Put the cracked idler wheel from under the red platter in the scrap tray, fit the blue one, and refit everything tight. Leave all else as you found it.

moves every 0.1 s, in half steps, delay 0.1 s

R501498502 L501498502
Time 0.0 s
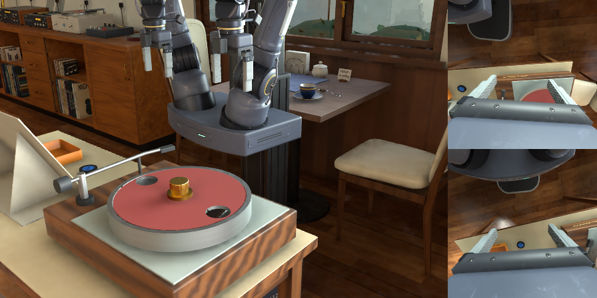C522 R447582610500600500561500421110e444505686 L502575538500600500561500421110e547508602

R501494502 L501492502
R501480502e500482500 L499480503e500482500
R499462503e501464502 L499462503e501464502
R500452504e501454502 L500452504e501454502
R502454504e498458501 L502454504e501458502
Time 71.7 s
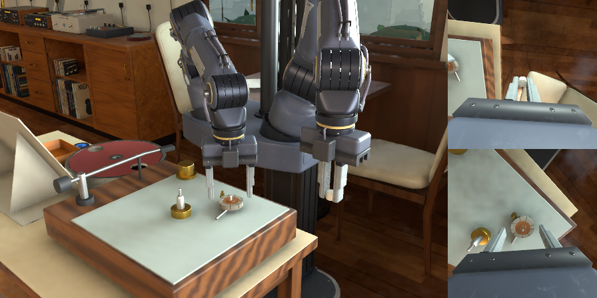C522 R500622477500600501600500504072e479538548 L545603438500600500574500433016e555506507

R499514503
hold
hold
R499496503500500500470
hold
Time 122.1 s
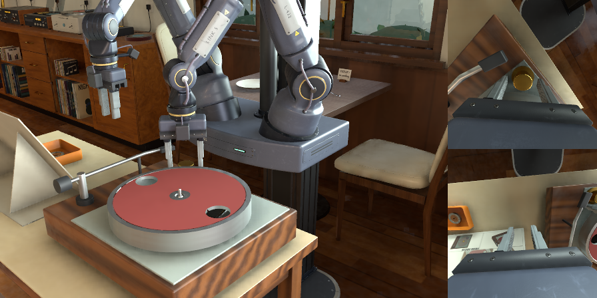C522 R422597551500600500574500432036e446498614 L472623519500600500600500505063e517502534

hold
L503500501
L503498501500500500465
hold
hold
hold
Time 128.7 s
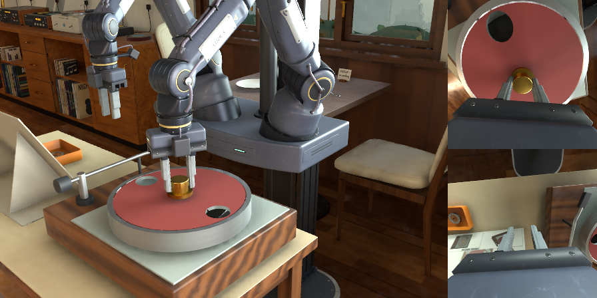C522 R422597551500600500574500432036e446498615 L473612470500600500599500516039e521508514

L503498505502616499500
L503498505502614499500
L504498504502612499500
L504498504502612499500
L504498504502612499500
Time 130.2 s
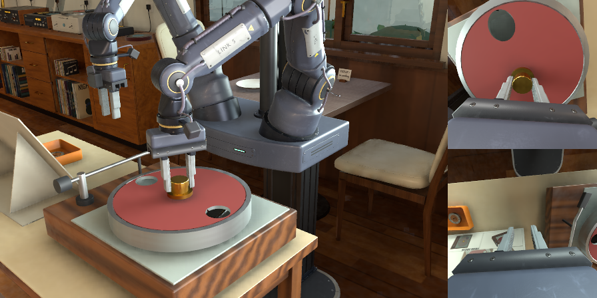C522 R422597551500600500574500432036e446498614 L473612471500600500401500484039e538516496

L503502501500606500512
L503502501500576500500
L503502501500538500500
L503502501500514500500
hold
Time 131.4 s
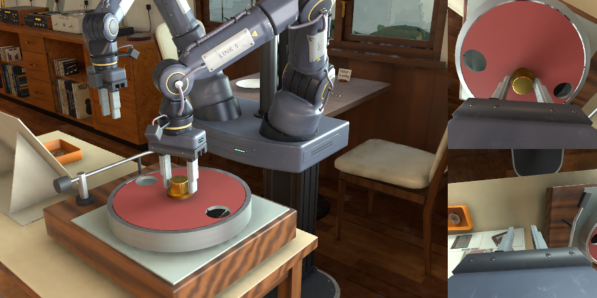C522 R422597551500600500574500432036e446498614 L473612471500600500404500528051e539517495

L501498502500388500500
L501498502500390500500
L501498502500388500500
L501498502500388500500
L501498502499386498500
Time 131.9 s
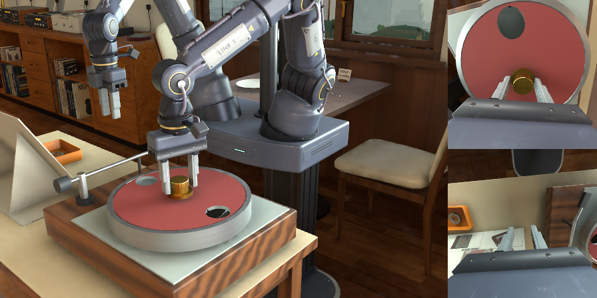C522 R422597551500600500574500432036e446498614 L473612471500600500427500431051e534513501

L501498502499390498500
L501498502500390500500
L501498502500388500500
L503498501500390500500
L501498502500388500500
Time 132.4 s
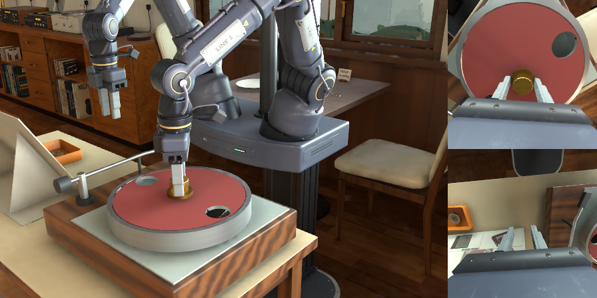C522 R422597551500600500574500432036e446498614 L473612471500600500522500402051e529511506

L501498502500388500500
L501498502500388500500
L503498501500386500500
L503498501500386500500
L501500502500388500500
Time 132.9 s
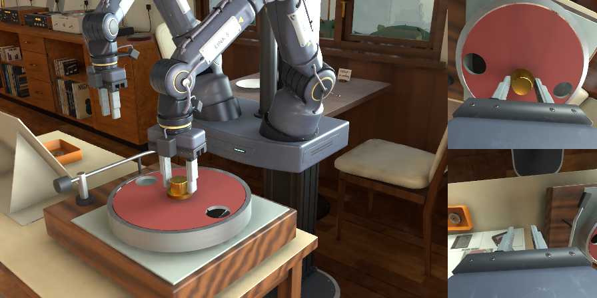C522 R422597551500600500574500432036e446498614 L473612471500600500595500470051e523509512

L501500502500388500500
L501498502500388500500
L503498501500388500500
L503498501500388500500
L501498502500386500500
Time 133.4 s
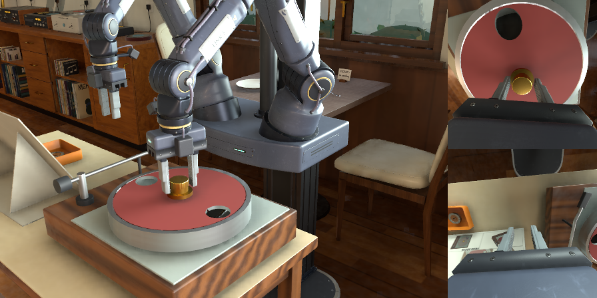C522 R422597551500600500574500432036e446498614 L473612471500600500575500566051e516508519

L501498502499386498500
L501498502499388498500
L503498501500396500478
L503500501500428500500
L503500501500462500500
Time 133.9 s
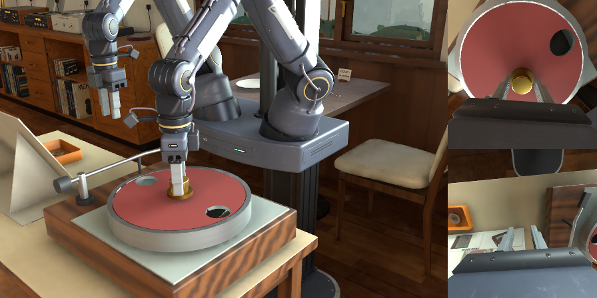C522 R422597551500600500574500432036e446498614 L473612471500600501485500599051e508510526

hold
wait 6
L502498504
hold
hold
L502498504500546500500
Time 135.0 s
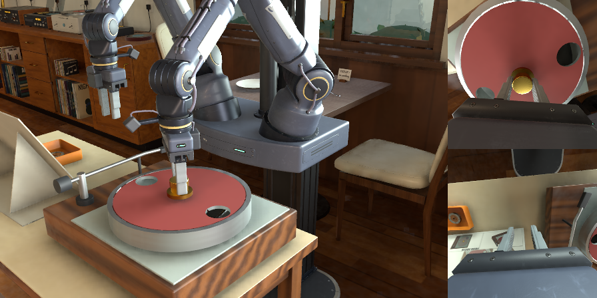C522 R422597551500600500574500432036e446498614 L473612471500600500475500597039e508510526

L502498504500592500500
L502498504500612500500
L503498505500612500500
L503498505501614502500
L501498506501614502500
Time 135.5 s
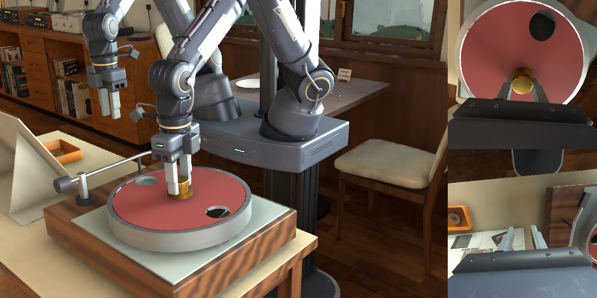C522 R422597551500600500574500432036e446498614 L473612470500600500563500577039e515508520

L501498506501614502500
L501498506501614502500
L504498507501614502500
L504498507501616502500
L504498507503614501500
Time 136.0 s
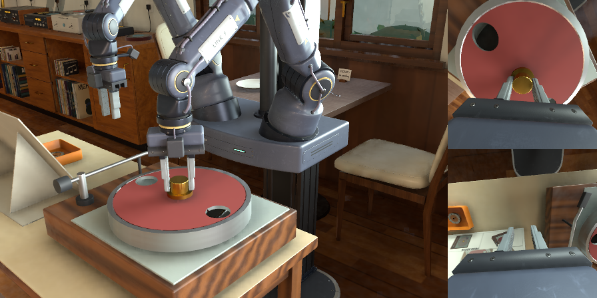C522 R422597551500600500574500432036e446498615 L473612470500600499599500484039e523509513

L504498507503614501500
L504498507502612499500
L505498506502614499500
L505498506502614499500
L505498506502612499500
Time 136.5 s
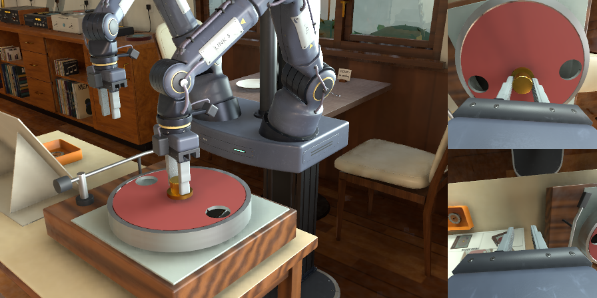C522 R422597551500600500574500432036e446498615 L473612471500600499536500407039e529510506

L505498506502614499500
L507498505502612499500
L506498504502614499500
L506498504502612499500
L506498504499614498500
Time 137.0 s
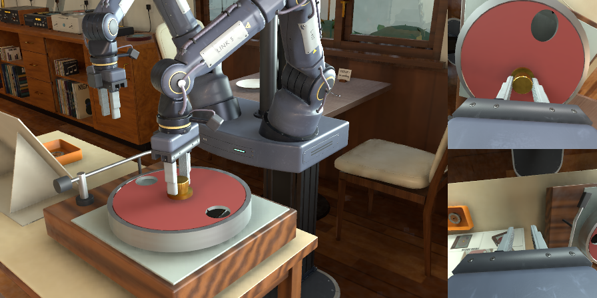C522 R422597551500600500574500432036e446498615 L473612471499600500438500421039e534513501

L506498504499616498500
L505498502500614500500
L505498502502614499500
L504498503500612500500
L504498503500606500512
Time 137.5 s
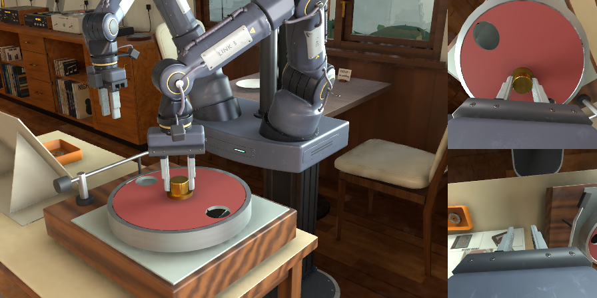C522 R422597551500600500574500432036e446498615 L473612471500600500401500514039e539517495

L504498503500574500500
L504498503500540500500
L503498501500516500500
hold
hold
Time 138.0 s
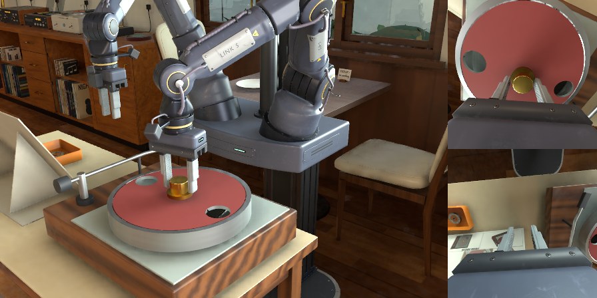C522 R422597551500600500574500432036e446498614 L473612471500600500413500549051e540519494

hold
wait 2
L501498502500454500500
L501498502500408500500
L501498502500390500500
L502498504500388500500
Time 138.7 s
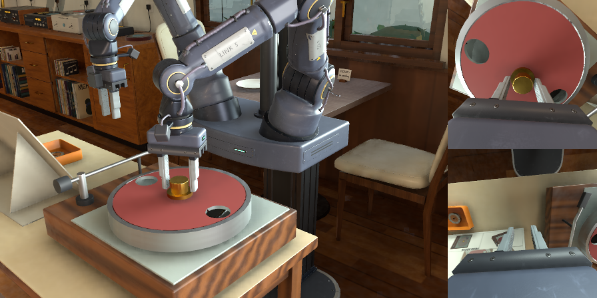C522 R422597551500600500574500432036e446498614 L473612471500600500400500508051e538516496

L501498502500388500500
L501498502500390500500
L501498502500390500500
L501498502500388500500
L501498502502388499500
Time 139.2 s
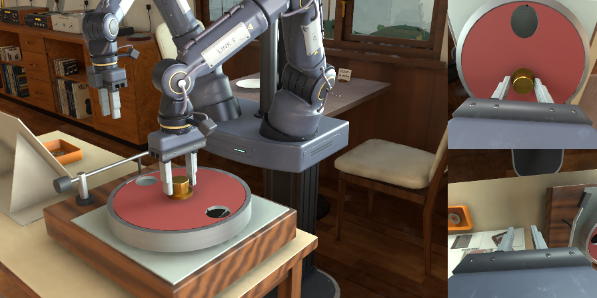C522 R422597551500600500574500432036e446498614 L473612471500600500442500418051e533513502

L503498501500386500500
L503500501499386498500
L501500502500390500500
L501498502500388500500
L501498502500388500500
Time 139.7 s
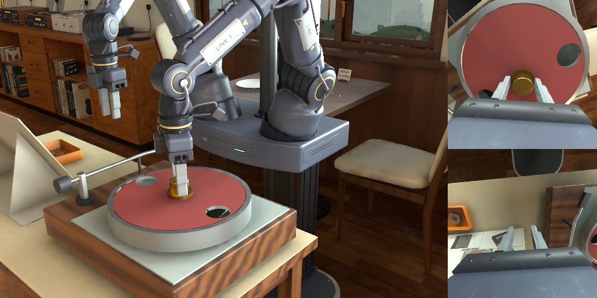C522 R422597551500600500574500432036e446498614 L473612471500600500542500409051e528510507

L501498502500390500500
L501500502500388500500
L503498501500390500500
L503498501500390500500
L501498502500388500500
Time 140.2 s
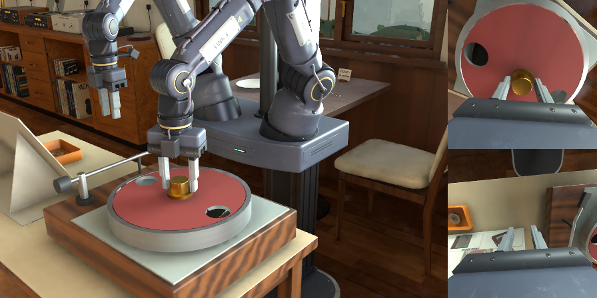C522 R422597551500600500574500432036e446498614 L473612471500600500599500490051e522508514

L501500502500388500500
L501498502500390500500
L503498501500390500500
L501498502500390500500
L501500502500386500500
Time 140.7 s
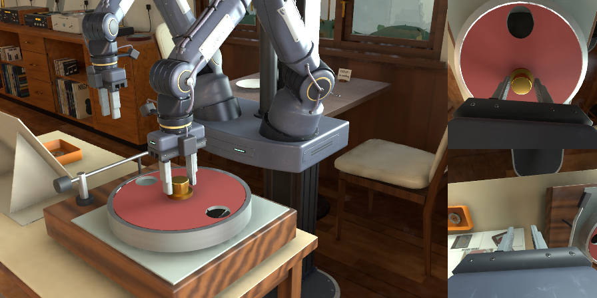C522 R422597551500600500574500432036e446498614 L473612471500600500559500581051e515508520

L503498501500388500500
L503500501500392500478
L501498502499426498500
L501498502499464498500
L502498499500488500500
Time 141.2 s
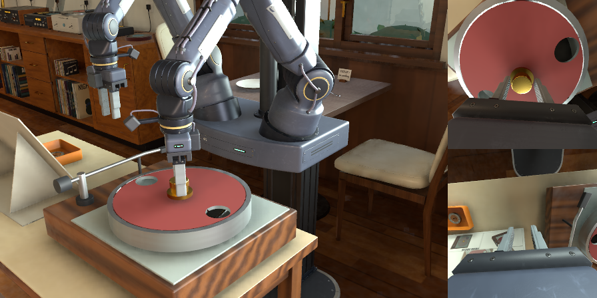C522 R422597551500600500574500432036e446498614 L473612471500600500478500598051e508510526

L503500501
hold
L502500504500500500500
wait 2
L502500504500546500500
L502500504500594500500
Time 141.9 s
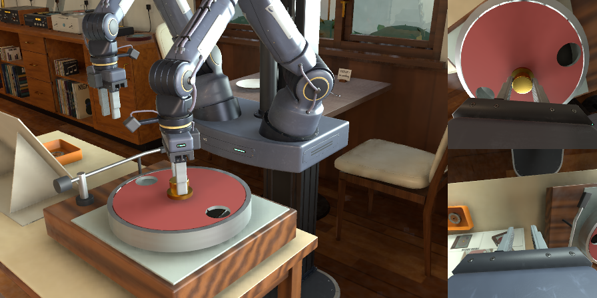C522 R422597551500600500574500432036e446498614 L473612471500600500478500598039e509509525

L502500504500612500500
L502500504501612502500
L502500504501612502500
L503500505500616500500
L503500505500614500500
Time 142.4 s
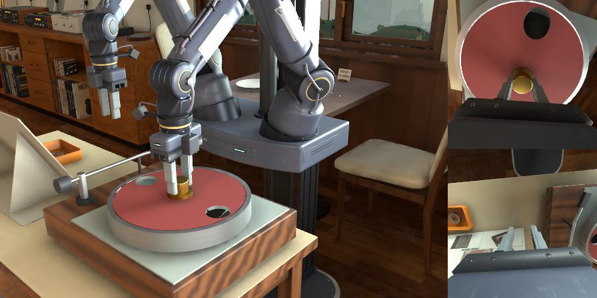C522 R422597551500600500574500432036e446498614 L473612470500600500572500570039e517508518

L503500505501612502500
L503500505503614501500
L503500505503614501500
L503500505502616499500
L504500507502614499500
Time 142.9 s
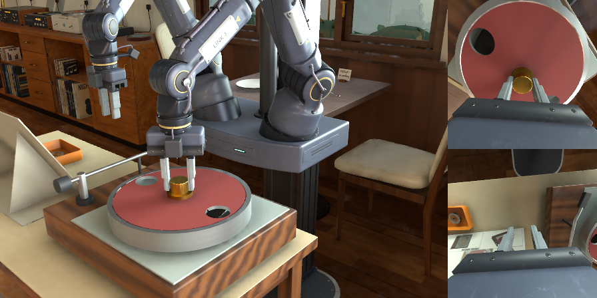C522 R422597551500600500574500432036e446498615 L473612470500600500597500474039e524509511

L504500507502614499500
L505500506502614499500
L505500506502616499500
L504500504502614499500
L504500504502616499500
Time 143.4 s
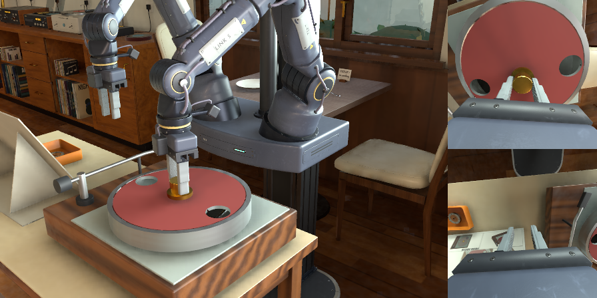C522 R422597551500600500574500432036e446498615 L473612471500600500526500404039e530511505

L504500504502614499500
L506500504502614499500
L506500504500614500500
L505500502500614500500
L505500502500614500500
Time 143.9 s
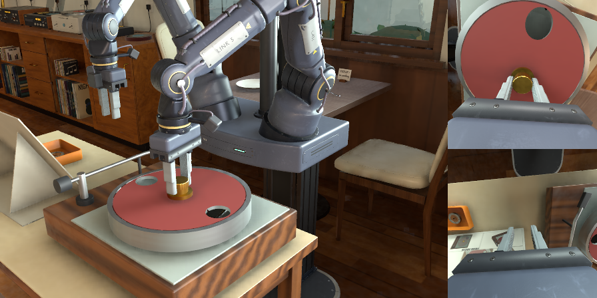C522 R422597551500600500574500432036e446498615 L473612471500600500430500429039e535514499

L505500502500614500500
L505500502500616500500
L503500501500616500500
L503500501500610500512
L503500501500578500500
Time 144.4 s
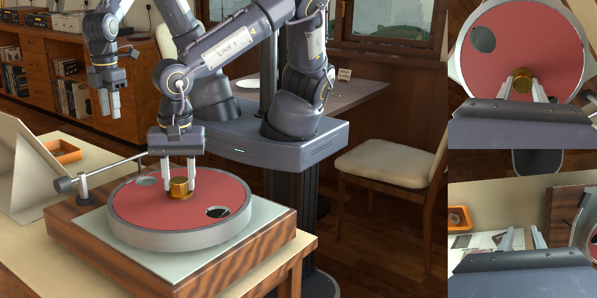C522 R422597551500600500574500432036e446498614 L473612471500600500403500523039e539518494

L503500501500540500500
L503500501500514500500
hold
hold
hold
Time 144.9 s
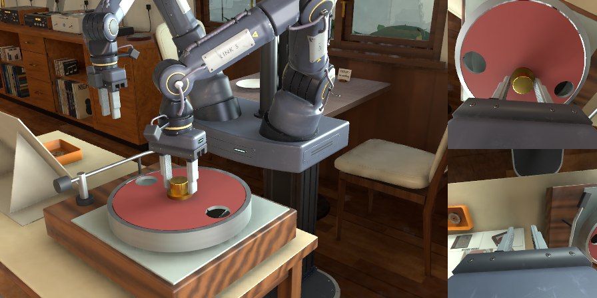C522 R422597551500600500574500432036e446498614 L473612471500600500413500549051e540519493

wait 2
L501498502500454500500
L501498502500408500500
L501498502500388500500
L501498502500388500500
L501498502500388500500
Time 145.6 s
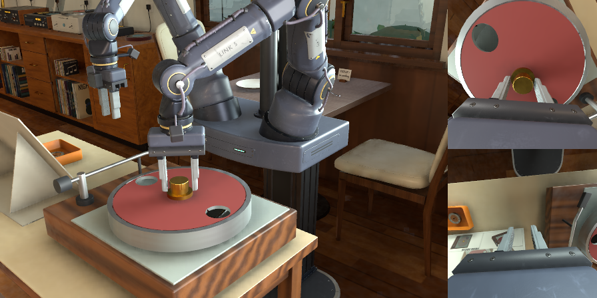C522 R422597551500600500574500432036e446498614 L473612471500600500403500476051e537516497

L501498502499390498500
L501498502499390498500
L501498502500386500500
L503498501500386500500
L503500501500390500500
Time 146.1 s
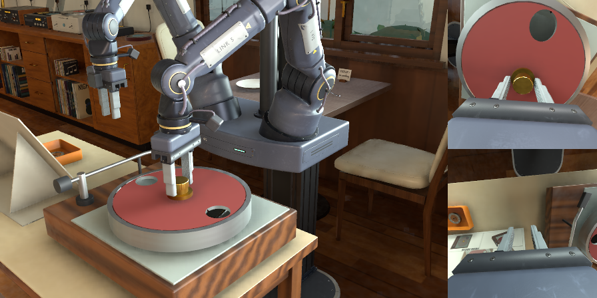C522 R422597551500600500574500432036e446498614 L473612471500600500471500404051e532512502

L501500502500388500500
L501498502500386500500
L501498502500388500500
L501498502500388500500
L501500502500388500500
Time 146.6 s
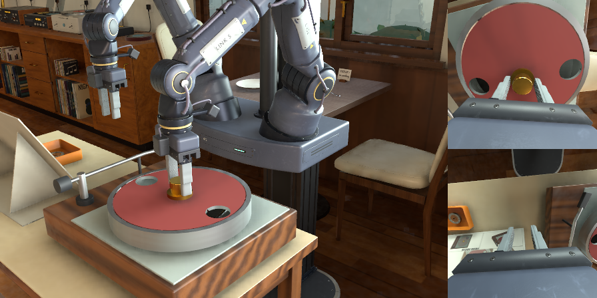C522 R422597551500600500574500432036e446498614 L473612471500600500568500427051e527510508

L501498502500390500500
L503498501500388500500
L503498501500386500500
L501500502500388500500
L501500502500390500500
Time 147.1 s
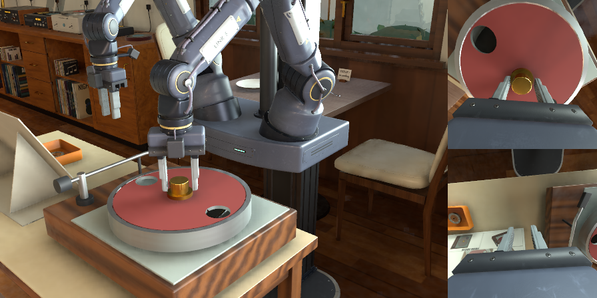C522 R422597551500600500574500432036e446498614 L473612471500600500598500521051e520508515

L501498502500388500500
L501498502500386500500
L501498502500390500500
L503498501500388500500
L503498501500390500500
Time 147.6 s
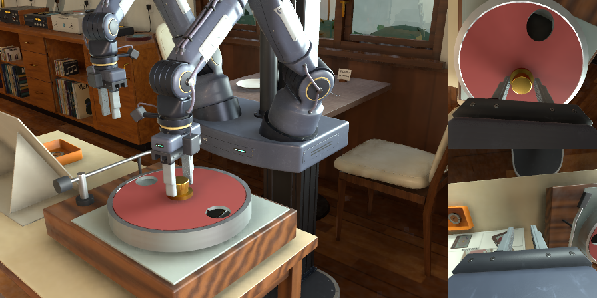C522 R422597551500600500574500432036e446498614 L473612471500600500532500595051e513509522

L501500502499394498478
L501500502499428498500
L501498502500462500500
L503498501500486500500
hold
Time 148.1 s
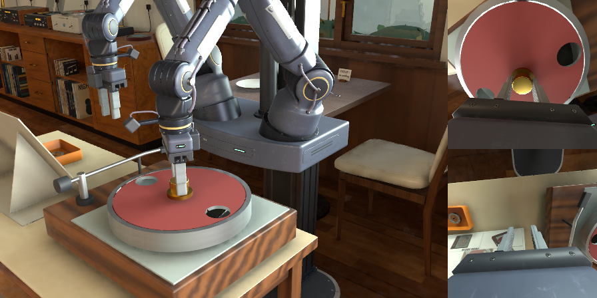C522 R422597551500600500574500432036e446498614 L473612471500600500475500597039e508510526

hold
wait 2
L502498504500548500500
L502498504500594500500
L502498504501612502500
L502498504501612502500
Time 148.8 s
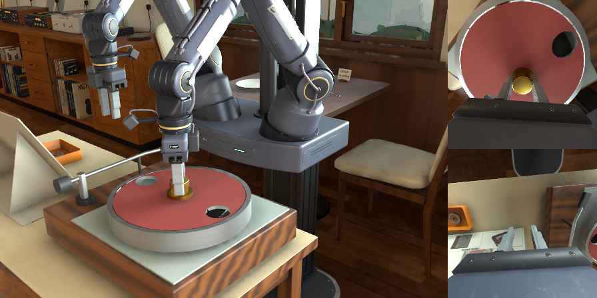C522 R422597551500600500574500432036e446498614 L473612471500600500516500599039e512509522

L502498504501616502500
L502498504500616500500
L502498504500614500500
L502498504502614499500
L502498504502616499500
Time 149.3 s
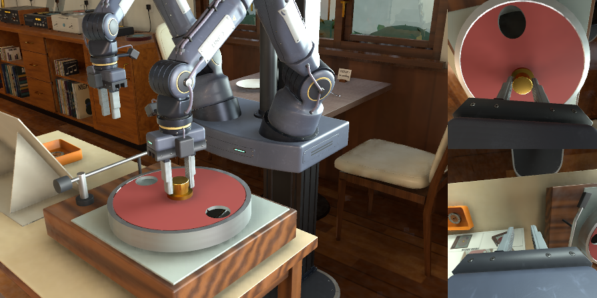C522 R422597551500600500574500432036e446498615 L473612471500600499594500535039e520508515

L502498504502614499500
L503498505502616499500
L504498504502614499500
L504498504502616499500
L504498503502614499500
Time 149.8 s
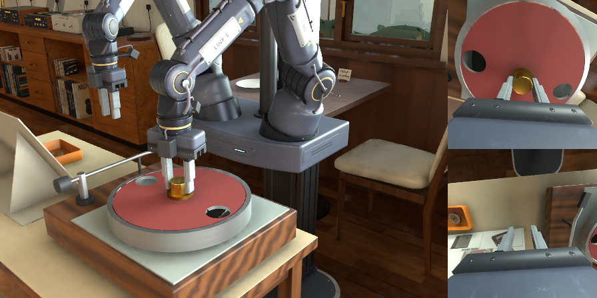C522 R422597551500600500574500432036e446498614 L473612471500600500577500437039e527510508

L504498503502612499500
L504498503500616500500
L504498503500616500500
L504498503500614500500
L504498503500612500500
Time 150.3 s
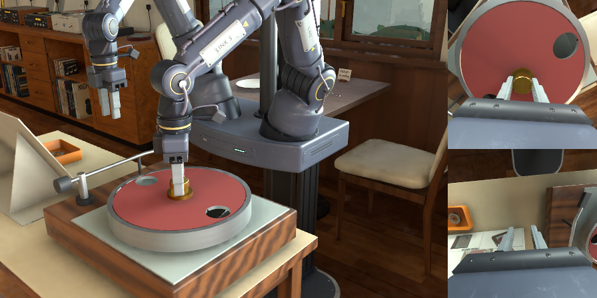C522 R422597551500600500574500432036e446498615 L473613471500600500485500401039e532512502

L504498503500614500500
L504498503500614500500
L504498503500614500500
L504498503500614500500
L504498503500614500500
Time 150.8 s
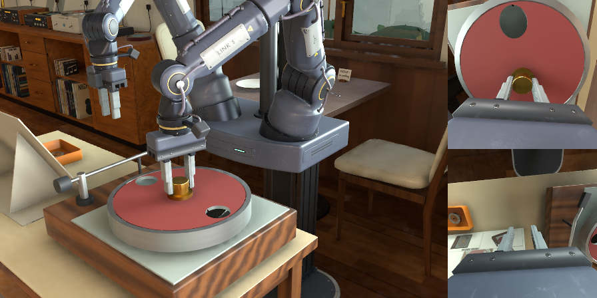C522 R422597551500600500574500432036e446498615 L473613471500600500407500462039e537516497

L503498501500616500500
L503498501500610500512
L503498501500578500500
L503498501500540500500
L501498502500514500500
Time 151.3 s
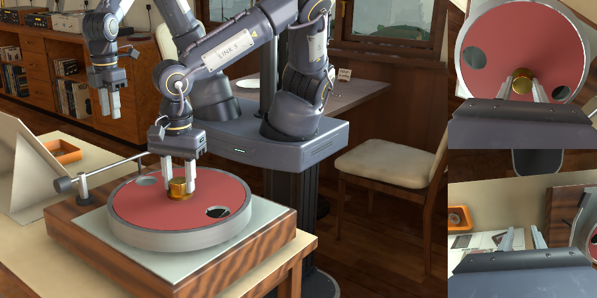C522 R422597551500600500574500432036e446498614 L473613471500600500411500546051e540519493

L501500502500504500500
hold
L501498502
hold
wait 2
L501498502500454500500
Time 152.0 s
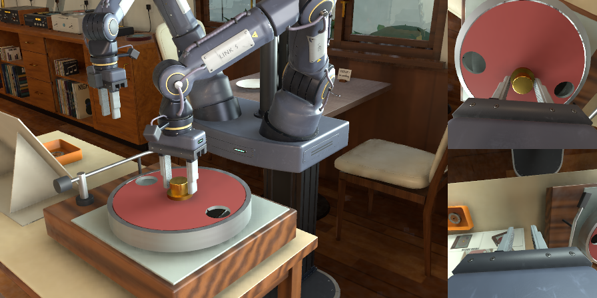C522 R422597551500600500574500432036e446498614 L473613471500600500413500549051e540519493

L501498502500408500500
L501498502500388500500
L501498502500386500500
L501498502500390500500
L503498501500388500500
